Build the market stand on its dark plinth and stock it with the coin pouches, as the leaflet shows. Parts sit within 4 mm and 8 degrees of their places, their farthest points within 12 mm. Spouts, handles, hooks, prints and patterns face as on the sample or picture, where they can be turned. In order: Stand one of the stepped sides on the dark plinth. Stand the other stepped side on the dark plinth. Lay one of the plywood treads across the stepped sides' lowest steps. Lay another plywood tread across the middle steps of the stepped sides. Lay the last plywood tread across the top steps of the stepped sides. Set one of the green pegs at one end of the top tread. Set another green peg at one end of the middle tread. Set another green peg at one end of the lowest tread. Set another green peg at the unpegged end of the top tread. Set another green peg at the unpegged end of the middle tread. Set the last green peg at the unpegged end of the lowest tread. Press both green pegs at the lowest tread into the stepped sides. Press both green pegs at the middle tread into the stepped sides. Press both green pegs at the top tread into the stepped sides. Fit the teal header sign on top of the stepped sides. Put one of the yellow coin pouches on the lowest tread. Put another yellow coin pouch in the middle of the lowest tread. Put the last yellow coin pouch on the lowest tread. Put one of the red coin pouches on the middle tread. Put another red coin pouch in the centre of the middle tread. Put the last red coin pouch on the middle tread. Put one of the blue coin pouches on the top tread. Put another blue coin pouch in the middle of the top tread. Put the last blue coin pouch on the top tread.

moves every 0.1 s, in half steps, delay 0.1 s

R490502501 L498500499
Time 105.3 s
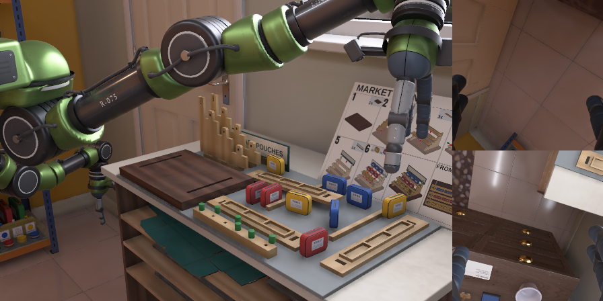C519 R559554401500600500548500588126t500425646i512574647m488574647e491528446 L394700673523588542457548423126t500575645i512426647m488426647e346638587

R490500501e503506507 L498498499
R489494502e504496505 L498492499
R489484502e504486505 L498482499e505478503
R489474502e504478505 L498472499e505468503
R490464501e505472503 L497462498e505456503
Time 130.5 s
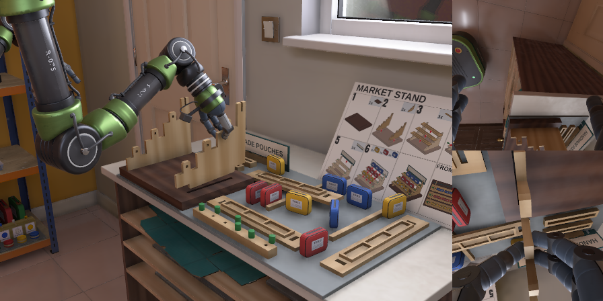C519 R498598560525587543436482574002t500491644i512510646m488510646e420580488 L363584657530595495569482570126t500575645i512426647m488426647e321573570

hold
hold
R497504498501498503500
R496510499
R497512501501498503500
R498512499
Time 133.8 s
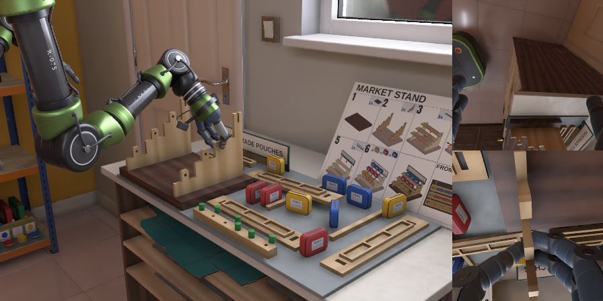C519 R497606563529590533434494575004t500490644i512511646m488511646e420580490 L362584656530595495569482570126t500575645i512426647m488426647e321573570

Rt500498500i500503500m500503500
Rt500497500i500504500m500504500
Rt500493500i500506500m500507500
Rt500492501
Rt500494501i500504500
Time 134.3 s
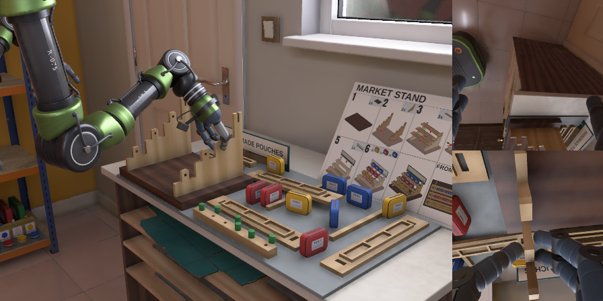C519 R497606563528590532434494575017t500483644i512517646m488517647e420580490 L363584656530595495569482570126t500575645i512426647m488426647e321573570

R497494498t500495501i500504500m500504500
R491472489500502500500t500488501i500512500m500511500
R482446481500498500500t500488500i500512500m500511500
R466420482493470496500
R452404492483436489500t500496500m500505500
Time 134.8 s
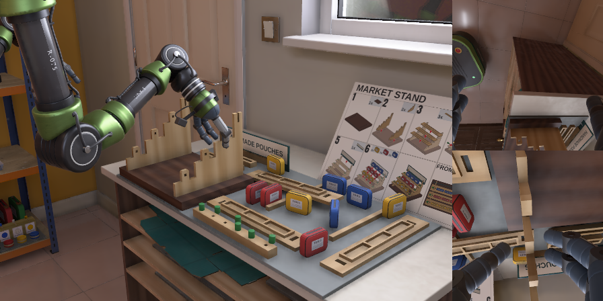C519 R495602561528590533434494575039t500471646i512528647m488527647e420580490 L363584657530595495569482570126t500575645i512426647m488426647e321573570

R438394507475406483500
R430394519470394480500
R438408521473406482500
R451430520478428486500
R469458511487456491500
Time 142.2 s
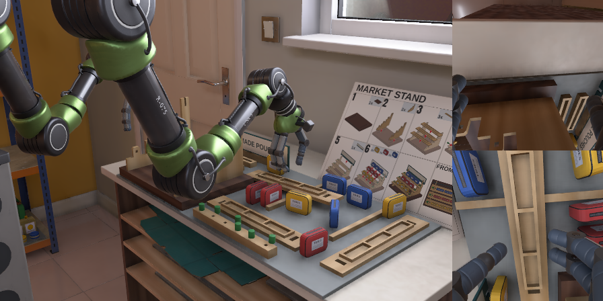C519 R544620558505600496423501437045t500468646i512531647m488531647e480594483 L439607634529595490580482557126t500575645i512426647m488426647e383595556

hold
R499514497
R497530498
R497544498498500499500
R497550498
R498552499
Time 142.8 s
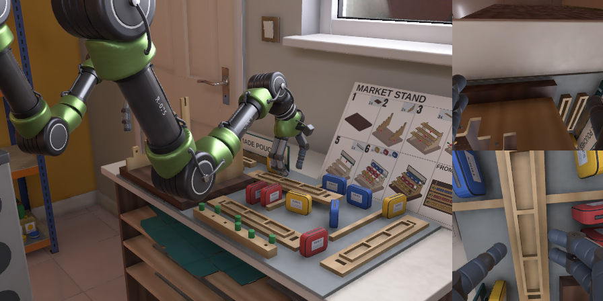C519 R543623558505600496423501437045t500468646i512531647m488531647e479595482 L439607634529595490580482557126t500575645i512426647m488426647e383595556

R499548497
R499534497
hold
hold
hold
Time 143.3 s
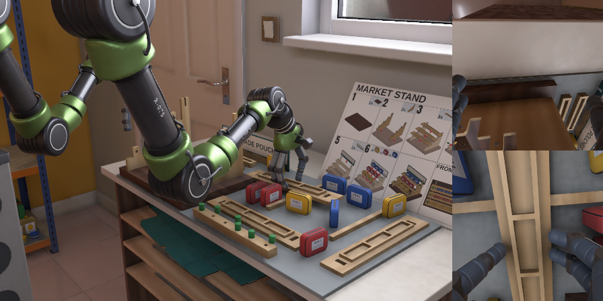C519 R543631558505600496423501437045t500468646i512530646m488531647e478595481 L439607634529595490580482557126t500575645i512426647m488426647e383595556

hold
Rt500505500i500495500m500495500
Rm500499500
Rt500505500
Rt500505500i500495500m500501500
Rt500505500i500495500
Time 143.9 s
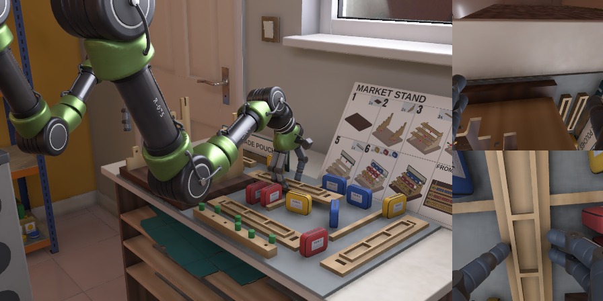C519 R543631558505600496423501437039t500473646i512528647m488530647e478595481 L439607634529595490580482557126t500575645i512426647m488426647e383595556

Rt500502500
Rt500500499i500495500
Ri500494500
hold
Ri500499500
Rt500508499i500494499m500494499
Rt500515496i500489497m500488498
Rt500520493i500484495m500484496
hold
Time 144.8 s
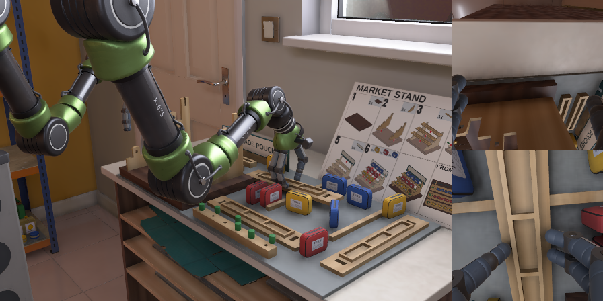C519 R543631559505600496423501437037t500473645i512528647m488528646e478595481 L439607634529595490580482557126t500575645i512426647m488426647e383595556

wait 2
R501484496
R499460497
R499420502503500499500
R496382509506502499500
R486348517508504498500
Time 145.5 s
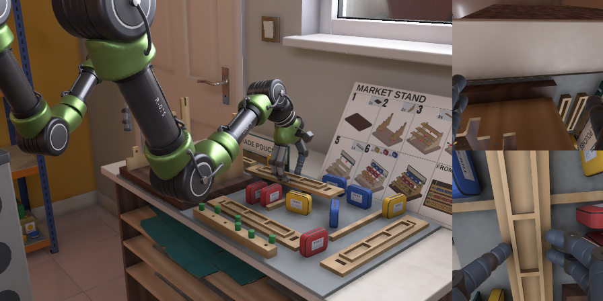C519 R543622559505600497422502437037t500473645i512528647m488528646e479594483 L439607634529595490580482557126t500575645i512426647m488426647e383595556

R475330527511506498500
R461320534516506498500
R443322539517508499500
R413334541519508500500
R383354540519508500500
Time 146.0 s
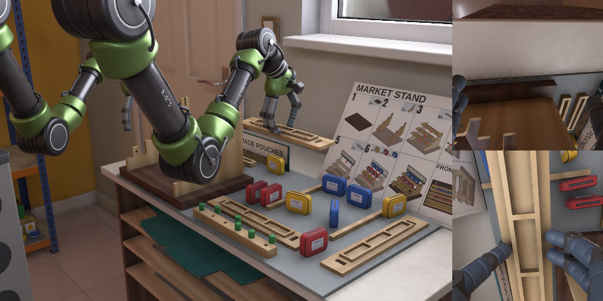C519 R535589566506600506420509441037t500473645i512528647m488528646e483588494 L439607634529595490580482557126t500575645i512426647m488426647e383595556

R351396534517508499500
R328440525513506502500
R315486512
R311522503502500504500
R317552494497498505500
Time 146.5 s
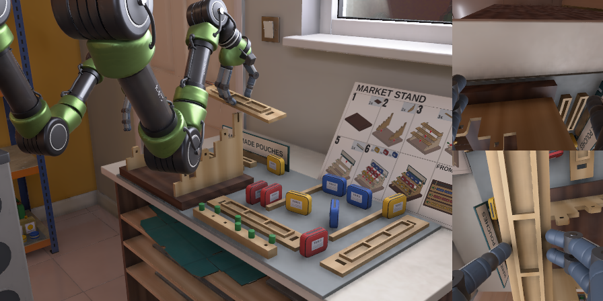C519 R503577572507599514418514445037t500473645i512528647m488528646e469589498 L439607634529595490580482557126t500575645i512426647m488426647e383595556

R322570490494496506500
R329582488489494505500
R332590485487492506500
R339598483482490505500
R351602483480490506500
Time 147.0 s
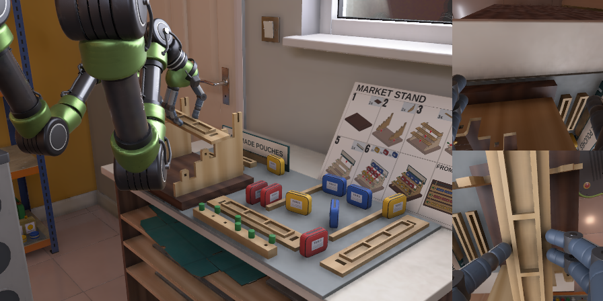C519 R472591570504600509419508442037t500473645i512528647m488528646e457594491 L439607634529595490580482557126t500575645i512426647m488426647e383595556

R387598486482492505500
R427584490487494506500
R464558493
hold
hold
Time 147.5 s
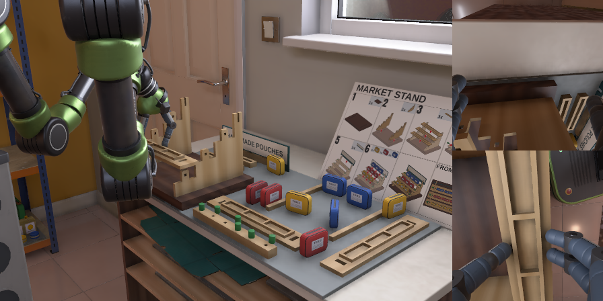C519 R454608569501600499422500438037t500473645i512528647m488528646e451596485 L439607634529595490580482557126t500575645i512426647m488426647e383595556

hold
R499500497
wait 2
R504502498
R506506499
R510508499503500499500
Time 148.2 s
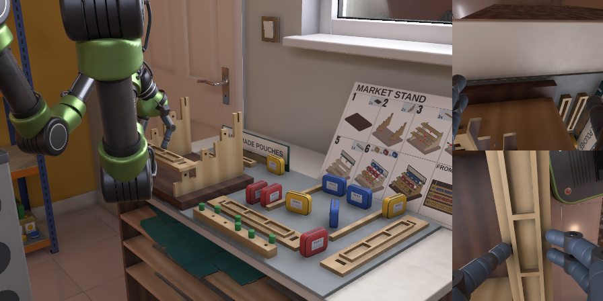C519 R454609569500600499422499438037t500473645i512528647m488528646e451597484 L439607634529595490580482557126t500575645i512426647m488426647e383595556

R510510499
R506510499
R503510499
R500506500
R496504502
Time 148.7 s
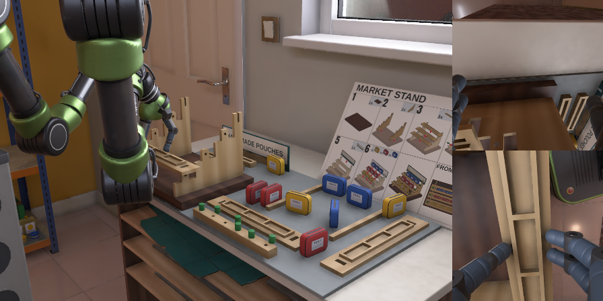C519 R455611569500600500422500438037t500474645i512528647m488528646e451597483 L439607634529595490580482557126t500575645i512426647m488426647e383595556

R495504504
R494504506
R494504506
R495504504
R495504504
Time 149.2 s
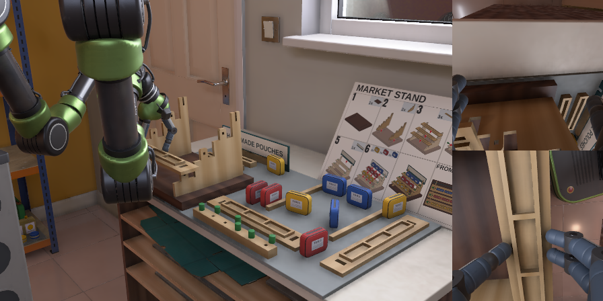C519 R454612570500600500422500438037t500474645i512528647m488528646e451597484 L439607634529595490580482557126t500575645i512426647m488426647e383595556

R495500504
R496500502
R498502499
R499504497
R502508494
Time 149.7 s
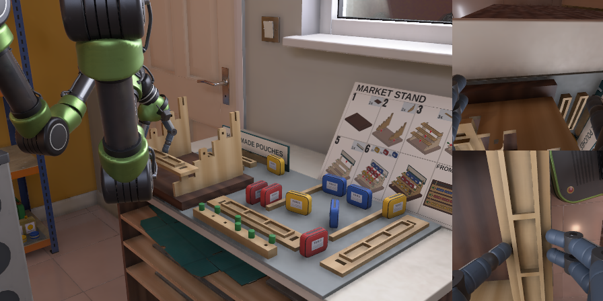C519 R454612570501600500422500438037t500474645i512528647m488528646e451597484 L439607634529595490580482557126t500575645i512426647m488426647e383595556

R503510492
R504510491
R506510492
R504512493
R504514493
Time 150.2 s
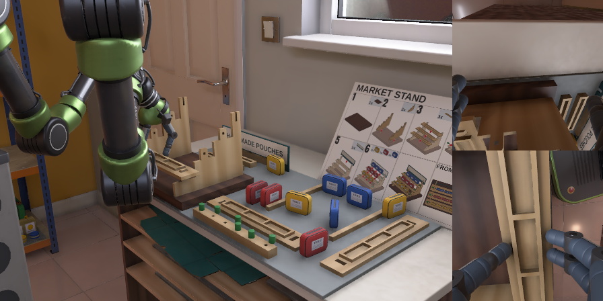C519 R454615570500600500422500438037t500474645i512528647m488528646e451598482 L439607634529595490580482557126t500575645i512426647m488426647e383595556

R502514494
R501514496
R501514496
R499512497
R501508498
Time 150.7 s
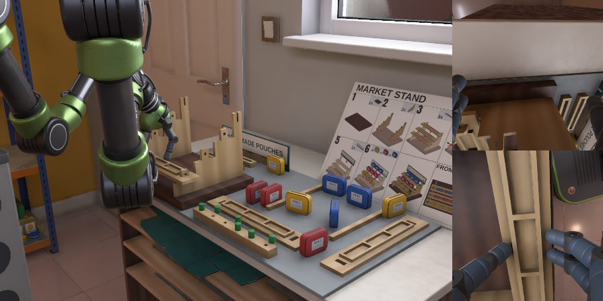C519 R455618569500600500422500437037t500474645i512528647m488528646e451598481 L439607634529595490580482557126t500575645i512426647m488426647e383595556

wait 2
R499500497m500486496
Rt500515495i500486496m500489497
R499498497t500505499i500494499m500496499
Rt500497500i500501500m500501500
Rt500495501i500503500m500502500
Rt500494501m500503501
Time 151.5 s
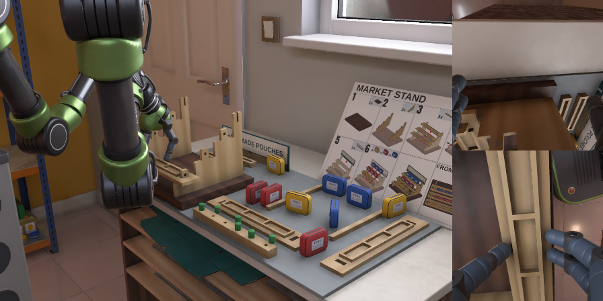C519 R455618569500600500422500437038t500473645i512528647m488528646e451598480 L439607634529595490580482557126t500575645i512426647m488426647e383595556

hold
Rt500499500i500501500m500501500
R502496497
R502478497
R505458489500504500500
R524442460501512498500
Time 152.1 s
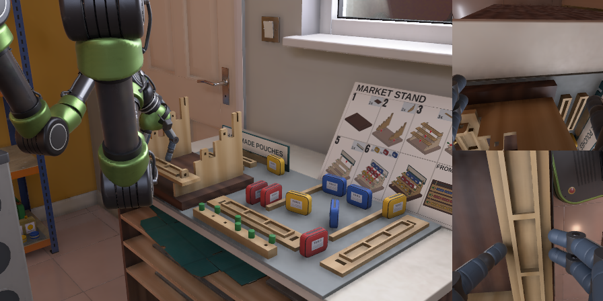C519 R455617569500600500422500438045t500468646i512531647m488530647e451598481 L439607634529595490580482557126t500575645i512426647m488426647e383595556

R548438427502522497500
R578446393502532494500
R597456375502538494500
R614470367502542494500
R623480368501546496500
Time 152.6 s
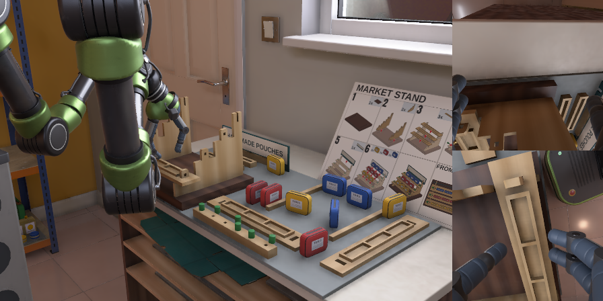C519 R467607554503600501412503452045t500469646i512531647m488530647e455601472 L439607634529595490580482557126t500575645i512426647m488426647e383595556

R631488371501548496500
R635494376501550496500
R639502381502552497500
R642508385501552498500
R647512389501554498500
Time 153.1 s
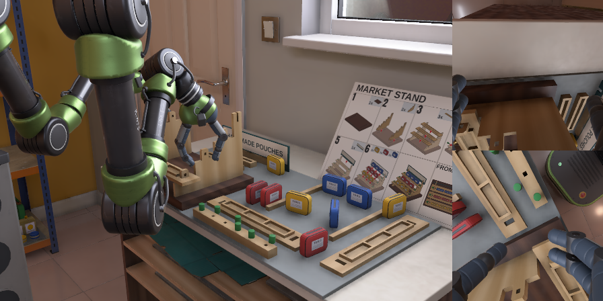C519 R490605532505600501402505479045t500469646i512531647m488530647e458603460 L439607634529595490580482557126t500575645i512426647m488426647e383595556

R651516394501554498500
R654518400501554498500
R656520404501556498500
R659524408500556500500
R661526412502556501500
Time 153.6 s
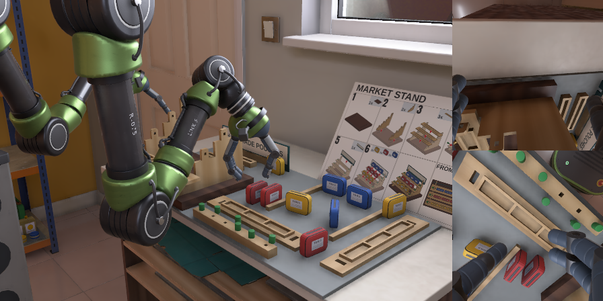C519 R522608510505600501402505519045t500469646i512531647m488530647e461603456 L439607634529595490580482557126t500575645i512426647m488426647e383595556

R663528416502556501500
R665528420501554503500
R668530424499554502500
R668530426498554503500
R667532433498554503500
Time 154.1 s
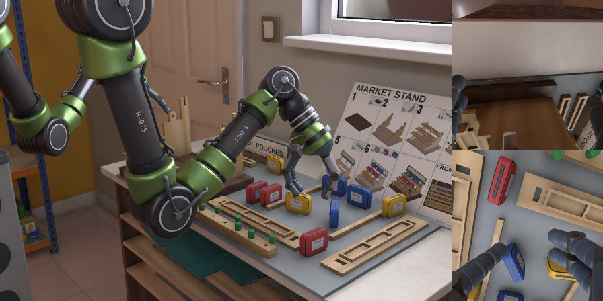C519 R553614495502600500415502553045t500469646i512531647m488530647e477600463 L439607634529595490580482557126t500575645i512426647m488426647e383595556

R658534439498550503500
R627536452499544502500
R592534465499534502500
R555524479
hold
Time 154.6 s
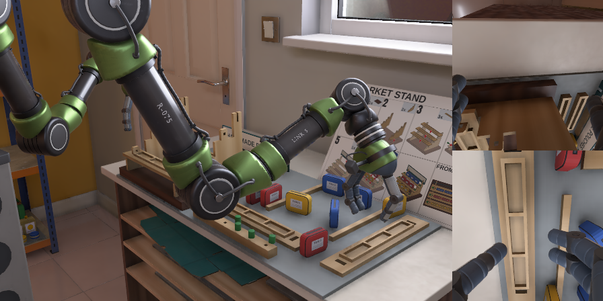C519 R579621485499600499435500576045t500469646i512531647m488530647e494594466 L439607634529595490580482557126t500575645i512426647m488426647e383595556

R508504496499504497500
hold
hold
hold
hold
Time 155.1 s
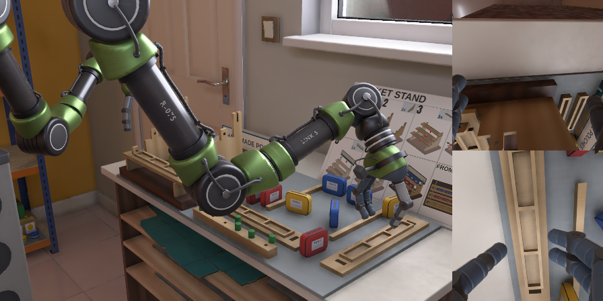C519 R581622484500600499437501578045t500469646i512531647m488530647e495594466 L439607634529595490580482557126t500575645i512426647m488426647e383595556

hold
hold
R497498501
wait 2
R497514501
R496530502503500499500
R496546502
R497552501
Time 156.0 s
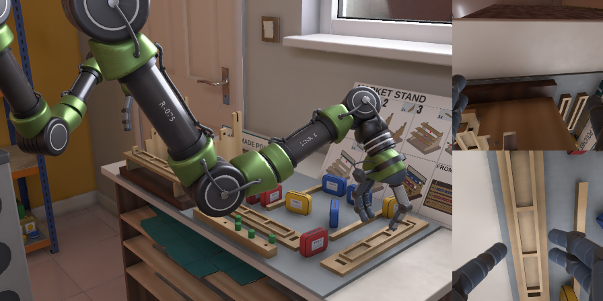C519 R581625485500600499437501578045t500469646i512531647m488530647e494594466 L439607634529595490580482557126t500575645i512426647m488426647e383595556

R497552498
R497548498
R497534498
R498520499
hold
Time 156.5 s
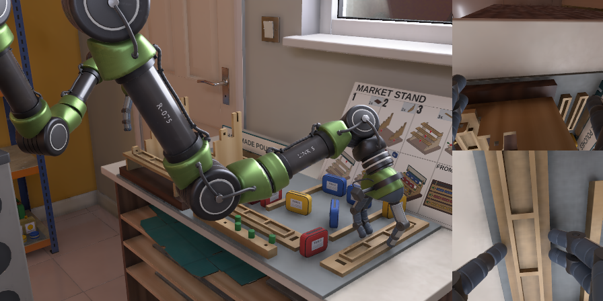C519 R581634485500600500437500578044t500469646i512531647m488530646e492595465 L439607634529595490580482557126t500575645i512426647m488426647e383595556

R498504499
hold
hold
Rt500505500
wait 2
Rt500505500
Rt500505500
Rt500505500m500499500
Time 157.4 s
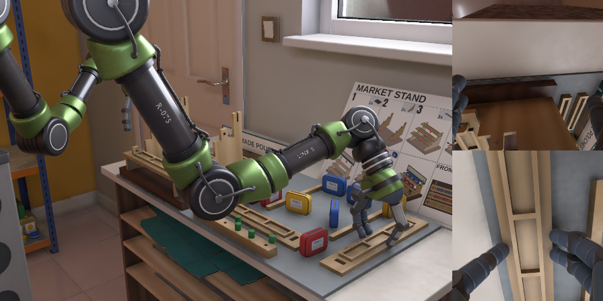C519 R581634485501600500437501578043t500472646i512532647m488532647e492595465 L439607634529595490580482557126t500575645i512426647m488426647e383595556

Rt500506500i500499500m500499500
hold
Rt500506500
Rt500506500
Rt500502500
Rt500508497i500493499m500494499
Rt500515494i500487498m500488498
Rt500520491i500484496m500484496
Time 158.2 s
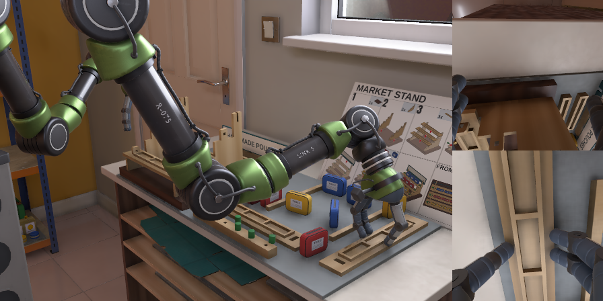C519 R581634485501600500437501578037t500476646i512531646m488531646e492595465 L439607634529595490580482557126t500575645i512426647m488426647e383595556

Rt500520492
hold
Rm500485497
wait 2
R498486499
R498464499
R500426500498498499500
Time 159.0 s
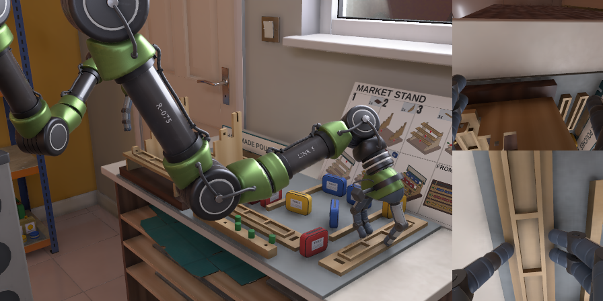C519 R581633485500600500437500578037t500476645i512531646m488531646e492595465 L439607634529595490580482557126t500575645i512426647m488426647e383595556

R502390501499496497500
R498356506497490493500
R492336516493484488500
R477332542490472482500
R457342570491462477500 L498500499
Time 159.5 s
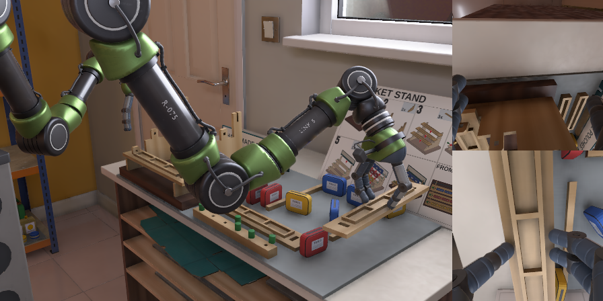C519 R581610486504600498433504574037t500477645i512531647m488531647e496593467 L439607633529595490580482557126t500575645i512426647m488426647e383595556

R435366599493454478500
R416390617496448481500
R401414629497446486500
R390432631498446489500
R379446629500448493500
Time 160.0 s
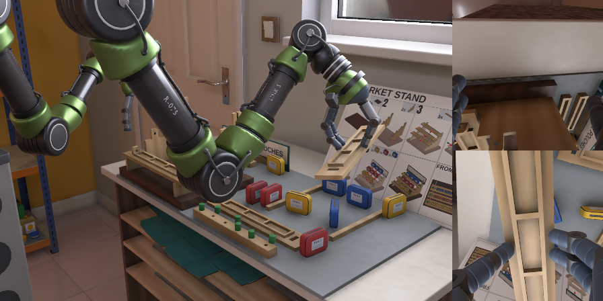C519 R568586507519598498414517549037t500477645i512531647m488531647e493592476 L439607634529595490580482557126t500575645i512426647m488426647e383595556

R373456624501448496500
R364466619500450500500
R358474615499450502500
R354482610498450503500
R350488605498450503500
